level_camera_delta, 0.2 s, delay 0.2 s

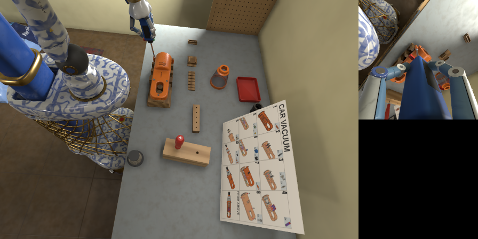R -89 580 703, 24 97 -4, 95 -23 19, 41, tips 0 -27 145, 26 16 146, -24 15 146. Base. Camera 1582, 8 90 44, 100 -8 0

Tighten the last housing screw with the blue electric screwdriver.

R501502499499500499485t501531485i457477469m542475461 B500500500
